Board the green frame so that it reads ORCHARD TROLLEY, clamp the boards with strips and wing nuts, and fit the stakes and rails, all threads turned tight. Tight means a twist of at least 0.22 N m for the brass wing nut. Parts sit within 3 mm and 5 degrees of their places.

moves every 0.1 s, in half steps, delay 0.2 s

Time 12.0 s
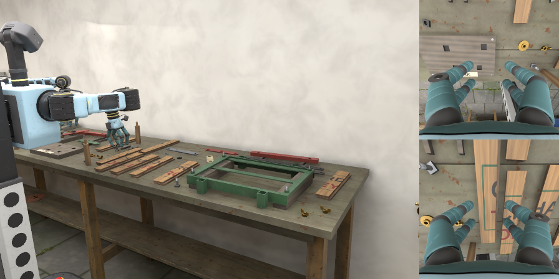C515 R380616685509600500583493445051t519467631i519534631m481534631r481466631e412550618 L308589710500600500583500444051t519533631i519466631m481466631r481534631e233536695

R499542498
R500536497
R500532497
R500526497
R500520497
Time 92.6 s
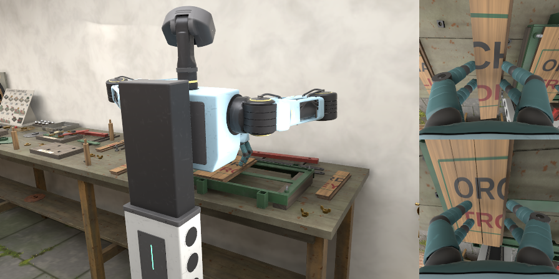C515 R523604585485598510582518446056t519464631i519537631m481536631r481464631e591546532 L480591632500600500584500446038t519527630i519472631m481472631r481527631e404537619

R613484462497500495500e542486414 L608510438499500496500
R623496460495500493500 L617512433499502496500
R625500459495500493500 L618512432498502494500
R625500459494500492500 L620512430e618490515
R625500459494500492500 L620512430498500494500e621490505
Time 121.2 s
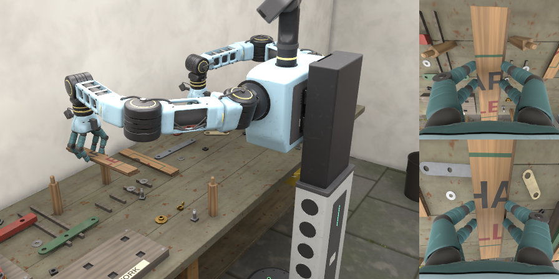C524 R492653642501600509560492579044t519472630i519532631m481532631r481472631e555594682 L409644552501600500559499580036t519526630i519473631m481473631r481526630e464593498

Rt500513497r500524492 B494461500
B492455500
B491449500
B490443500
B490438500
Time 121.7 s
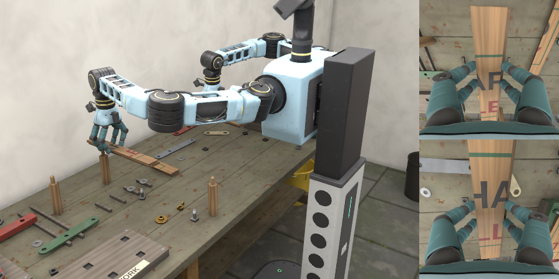C524 R508653658501600508560493579044t519472630i519532631m481532631r481472631e571594697 L426644568500600500559500580036t519526630i519473631m481473631r481526630e480593513

R504498502 B490435501
B489432501
B488430500
B488428500
B488428500
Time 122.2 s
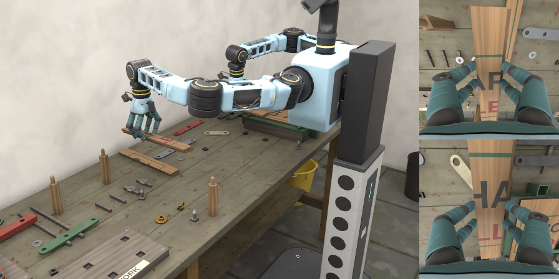C524 R534653682501600508560493579044t519472630i519532631m481532631r481472631e597594721 L451644592500600500559500581036t519526630i519473631m481473631r481526630e505593537

B488429500
B488432500
B489435500
B490438500
B491442500
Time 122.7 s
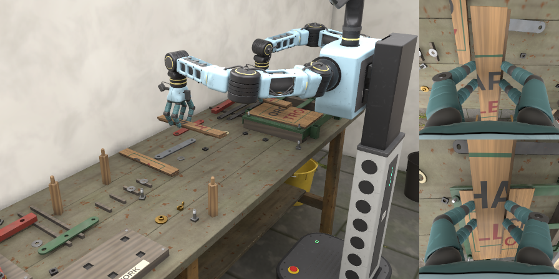C524 R564653710501600508560493579044t519472630i519532631m481532631r481472631e624594747 L481644620500600500559500581036t519526630i519473631m481473631r481526630e533593563

B492448501
B492454500
B493460500
L502498496 B495467500
B496476500
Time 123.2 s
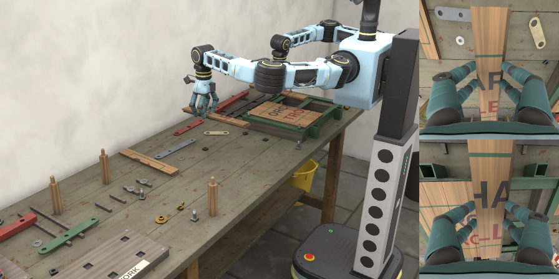C524 R581653727501600508560493580044t519472630i519532631m481532631r481472631e643594765 L499643637500600500559500581036t519526630i519473631m481473631r481526630e552593582

B497484500
B498492500
hold
hold
hold
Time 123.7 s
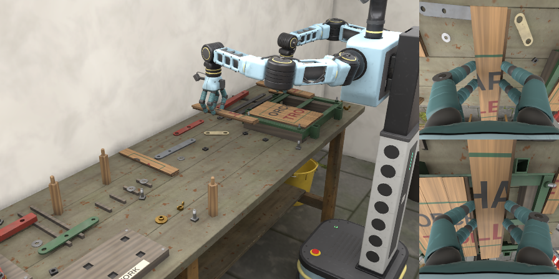C524 R587653732501600508560493580044t519472630i519532631m481532631r481472631e649594771 L505643642500600500559500581036t519526630i519473631m481473631r481526630e558593587

hold
hold
hold
hold
hold
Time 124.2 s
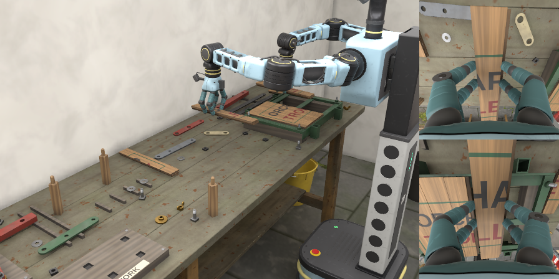C524 R586653732501600508560493580044t519472630i519532631m481532631r481472631e649594771 L504643642500600500559500581036t519526630i519473631m481473631r481526630e558593587

hold
hold
R512502496
R520508489
R537518476
R551526465502500499500
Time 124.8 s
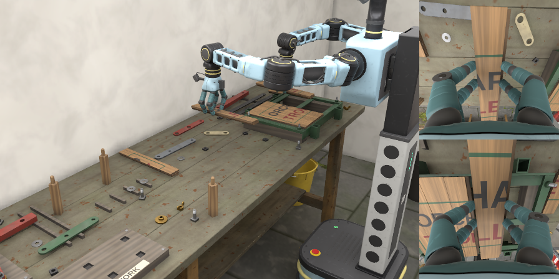C524 R587653732501600508560493580044t519472630i519532631m481532631r481472631e649595771 L504644642500600500559500581036t519526630i519473631m481473631r481526630e558593587

R562532459500500497500
R565534456
R555534464
R545532472
R529530482
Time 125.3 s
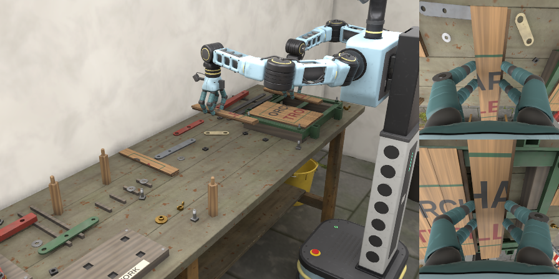C524 R597659724502600509560492580044t519472630i519532631m481532631r481472631e651597772 L504644642500600500559500581036t519526630i519473631m481473631r481526630e558593587

R520528489
R513526494
R509520495
R509512495499498498500
R509508495
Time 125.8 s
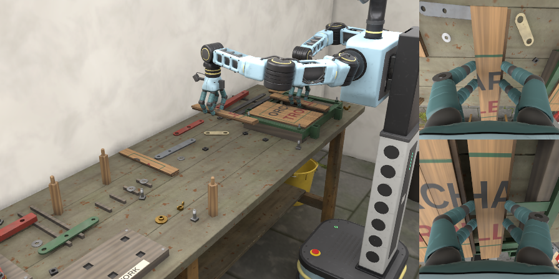C524 R602666721502600509560492579044t519472630i519532631m481532631r481472631e651600773 L504644642500600500559500581036t519526630i519473631m481473631r481526630e558593587

R508506497498500497500
R504508499496500495500
hold
R504504499t500510498i500482496m500482496r500518495
Rt500503499i500494499m500494499r500506498
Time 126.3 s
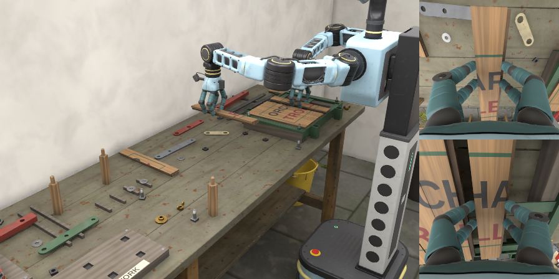C524 R603668720504600507559492580044t519472630i519532631m481532631r481472631e651602772 L504644642500600500559500581036t519526630i519473631m481473631r481526630e558593587

Rt500499500i500501500m500501500r500499500
Rt500497500i500503500m500503500r500497500
R504500502t500496500i500504500m500504500r500496500
R504500502
hold
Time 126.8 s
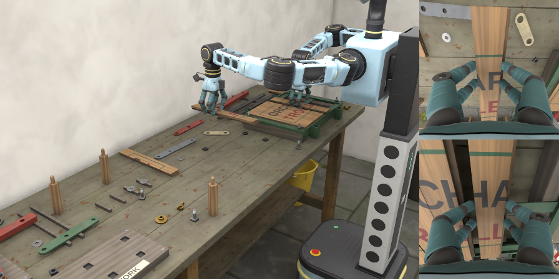C524 R603668720505600507559491580050t519469630i519535631m481535631r481469631e651602772 L504644642500600500559500581036t519526630i519473631m481473631r481526630e558593587

Rm500502500
Rm500501500
hold
R502500503m500498500
R504498502498500501500
R505496503495500504500
R510492500486500511500i500499500
R514486499476500519500t500499500i500498500r500498500
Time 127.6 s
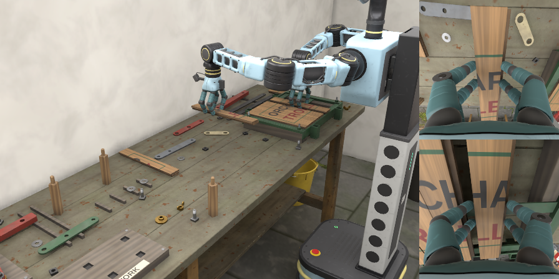C524 R603668720504600506559493580054t519467630i519537631m481536631r481467631e652602773 L504644642500600500559500581036t519526630i519473631m481473631r481526630e558593587

R518484496469500522500
R516484495469500522500t500498500
R507488489477500516500
R496494482t500499500
R488498479t500499500
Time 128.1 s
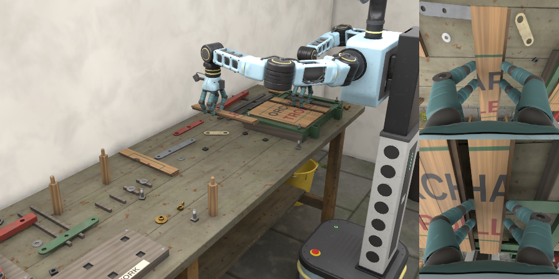C524 R605666720492599489559514580054t519466630i519536631m481536631r481466631e665604779 L504643642500600500559500581036t519526630i519473631m481473631r481526630e558593587

R484500477t500499500
R485500478t500500501
R491498482t500500501
R496498488
hold
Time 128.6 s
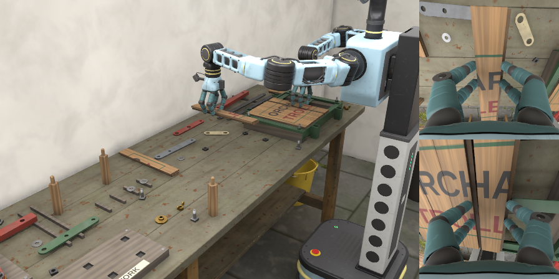C524 R602666715490598486559517579055t519465631i519536631m481536631r481465631e661604778 L504644642500600500559500581036t519526630i519473631m481473631r481526630e558593587

hold
Ri500499501
hold
hold
R504490502 L511498507
R502480503 L519498518m500520494r500478492
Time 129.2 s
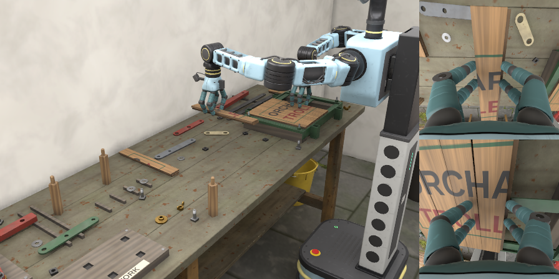C524 R602665714490598486559518579054t519465631i519536632m481536631r481465631e660605777 L504644642500600500559500581036t519526630i519473631m481473631r481526630e558593587

R504462505500500503500 L535500538
R506448508 L553502557502500499500
R512442531500500500500i500500499 L572504578
R519446559503500498500e546468520 L584504594e492498516
R528464590505500496500 L592504603503500500500e483492536
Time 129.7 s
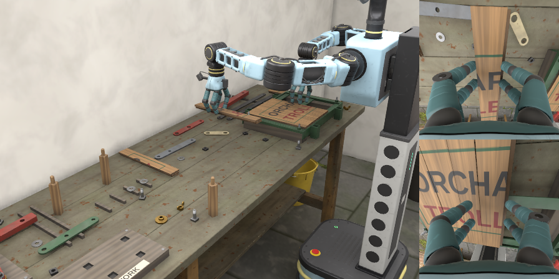C524 R602659715488598486558518579054t519465631i519535632m481536631r481465631e662601778 L510644648500600500559500581036t519526630i519473631m481473631r481526630e557593588

R532480612505500496500 L594504606e480488546
R537494624506500495500 L597506607503502498500e478490556
R538498628506500495500 L597506607e479488560
R538500628508500494500 L597506607503500498500e479486570
R538500628506500495500 L597506607504500499500
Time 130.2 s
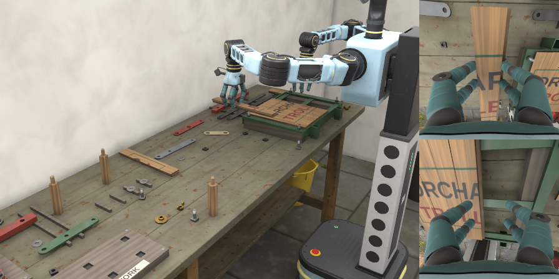C524 R608653738491599489559514580054t519465631i519535631m481536631r481465631e679598783 L531646672500600502560499580036t519526630i519473631m481473631r481526630e554591598

R538502628508500494500 L597506607
R538502628509500495500 L594506606504500499500
R538502628509500495500 L594506606
R536500627508500497500 L594506606
R538500625506500495500 L596506605503502498500
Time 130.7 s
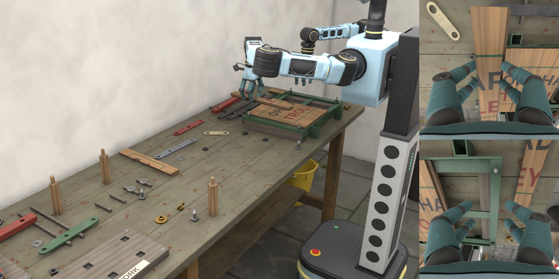C524 R615653763494600493559509580054t519465631i519535631m481536631r481465631e694599783 L549648692500600503559497580036t519526630i519473631m481473631r481526630e550589616

R537500624508500494500 L597506607504502499500e512492613
R533500616 L596506608
R530500606508500497500 L594506606504500499500
R527500589508500497500 L593506605
R520500571 L595506604506500498500
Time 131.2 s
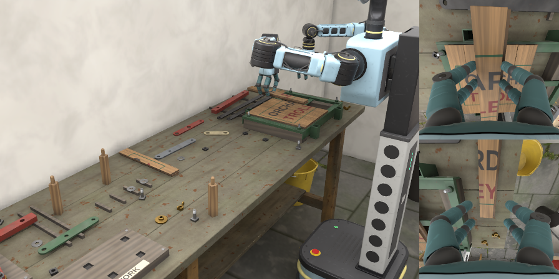C524 R623654789498600496559504580054t519465631i519535631m481536631r481465631e701599783 L568649715500600504560496580036t519526630i519473631m481473631r481526630e553588640

R516500549 L590508597
R509498531504502499500 L582508591
R505498516 L568510576504500499500
L556512561
L538516539
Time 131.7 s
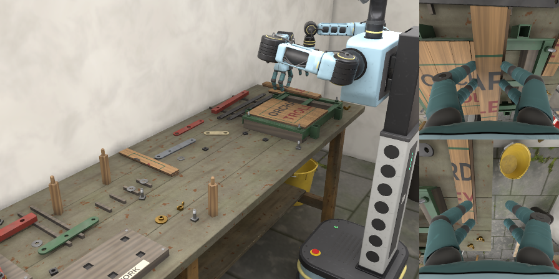C524 R627654802499600499560501580054t519465631i519535631m481536631r481465631e701599783 L587651736501600506560494580036t519526630i519473631m481473631r481526630e563590661

R499498496 L520516522
hold
L503504500
hold
hold
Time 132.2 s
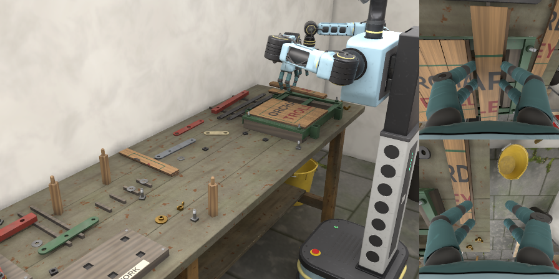C524 R627654803499600500560501580054t519465631i519535631m481536631r481465631e701599783 L593655743501600507560493580036t519526630i519473631m481473631r481526630e567592667

L500498497
hold
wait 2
R498498494 L498498494
hold
L498498494
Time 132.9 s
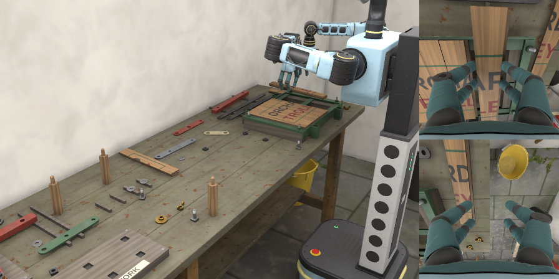C524 R627654803499600500560501580054t519465631i519535631m481536631r481465631e701599783 L593655743501600508560493580036t519526630i519473631m481473631r481526630e567592667

hold
hold
R502498496
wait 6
L507504492
L514512486
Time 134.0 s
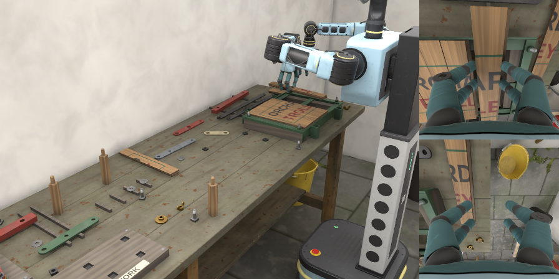C524 R626654802499600500560501580054t519465631i519535631m481536631r481465631e701599783 L593655743501600508560493580036t519526630i519473631m481473631r481526630e567592666

L525522477
L535530473500500497500
L533534474
L525534480
L517532486
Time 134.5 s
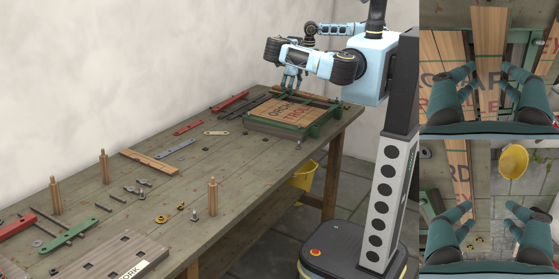C524 R626654802499600500560501580054t519465631i519535631m481536631r481465631e701599783 L598660739502600508560492580036t519526630i519473631m481473631r481526630e566593665

L510530490
L508524491
L507516492
L507510492499500498500
L505506493
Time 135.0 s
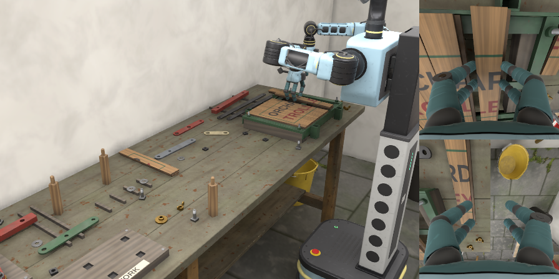C524 R626654802499600500560501580054t519465631i519535631m481536631r481465631e701599783 L600666737502600508560492580036t519526630i519473631m481473631r481526630e566596665

L503508495498500497500
L502508496496500495500
L500506497
L500504497t500492498i500516495m500515496r500483494
Lt500497500i500506499m500505499r500494499
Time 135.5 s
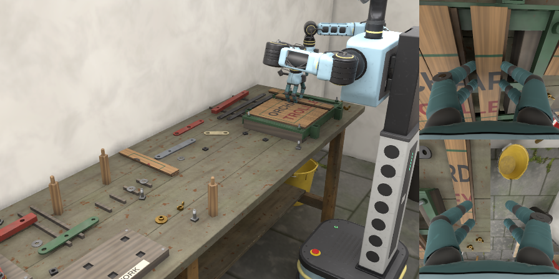C524 R626654802499600500560501580054t519465631i519535631m481536631r481465631e701599783 L601668737504600506560493580036t519526630i519473631m481473631r481526630e566597666

L500500497t500501500i500499500m500499500r500501500
Lt500503500i500497500m500497500r500503500
hold
hold
Lr500501500
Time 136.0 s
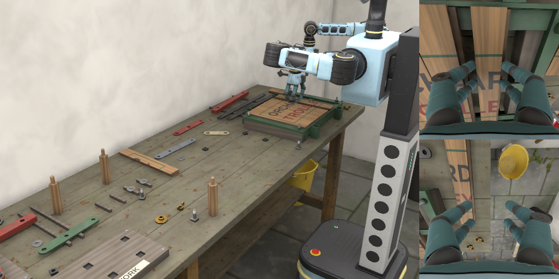C524 R626654802499600500560501580054t519465631i519535631m481536631r481465631e701599783 L601668737505600506560493580043t519529630i519470631m481470631r481529630e566598666

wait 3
L503498495498500501500
L513496487494500505500
L526492482487500510500
L539488475481500515500
L548488470476500519500t500501500r500501500
L548488467475500520500i500499500m500499500
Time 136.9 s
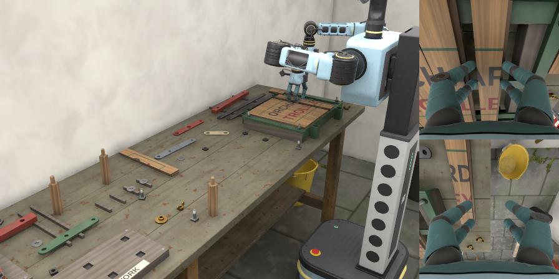C524 R626654802499600500560501580054t519465631i519535631m481536631r481465631e701599783 L604667735500600500560500580043t519529630i519470631m481470631r481529630e569596669

L542490469478500517500t500502500r500502500
L523494471484500512500t500502501r500502501
L503498472
L489500470
L483500472
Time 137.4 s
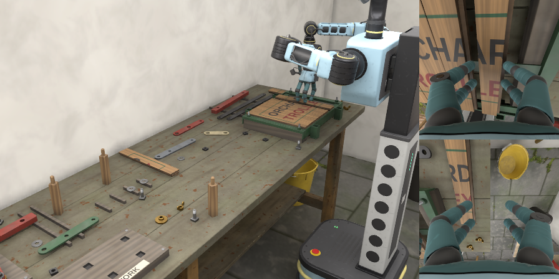C524 R627654802499600500560501580054t519465631i519535631m481536631r481465631e701599783 L610666728489598486559518579046t519532631i519469631m481469631r481532631e575594674

L483498475
L487498480
L492498486
Lr500499500
hold
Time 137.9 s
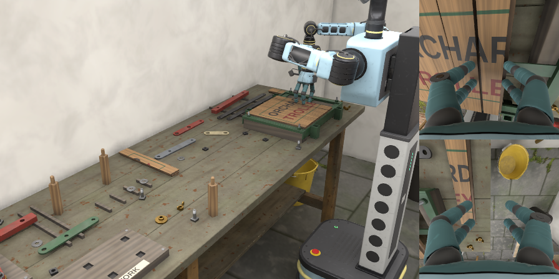C524 R626654802499600500560501580054t519465631i519535631m481536631r481465631e701599783 L608666724489598486559518579046t519532631i519469631m481469631r481532631e571593671

hold
R494494492503500500500e494492499 L500490497
R484492487505500503500 L502478499
R467486475511500507500 L503460500
R453482466517502512500 L499446498500500497500
R438476457521502517500 L478442479502500496500
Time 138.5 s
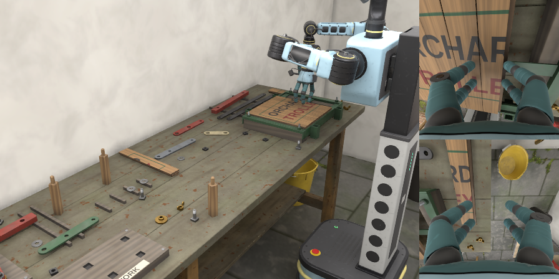C524 R624653801498600502560499580054t519465631i519535631m481536631r481465631e700598783 L608663724489598486559518579046t519532631i519469631m481469631r481532631e571591671

R430474453522504518500 L452446456506500495500
R434476455521502517500 L427464430508500494500
R443480461518502514500 L410480415509500493500
R462486471513502510500 L403494406511500491500
R477490480508502507500 L402500404511500491500e438500360
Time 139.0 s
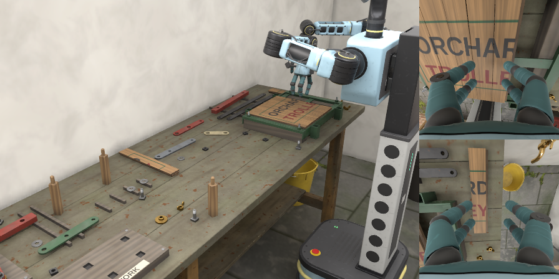C524 R612649794488598516562495579054t519465631i519535631m481536631r481465631e694597783 L600654717492599489559513579046t519532631i519469631m481469631r481532631e561586657

R489494489504500505500e487494500 L408502410509500493500
L414502417509500493500
L428500432508500494500
L441502442506500495500
R502498499 L459502458
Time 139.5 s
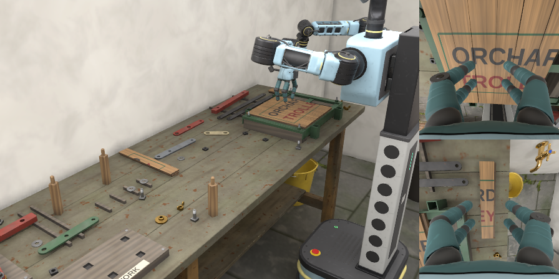C524 R607647791484596521562493578054t519465631i519535631m481536631r481465631e693597784 L580654700498600498560503580046t519532631i519469631m481469631r481532631e551587629

L473500473502500499500
L486500486
hold
hold
hold
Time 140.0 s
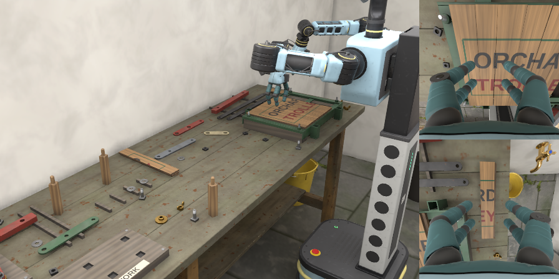C524 R607647791484596521562493578054t519465631i519535631m481536631r481465631e693596784 L573654693500600500560500580046t519532631i519469631m481469631r481532631e550588620

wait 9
L502498499
R502504499
R502512499499500496500
R503530498497502492500 L502500499
R503554498490502487500
R503578498486502483500
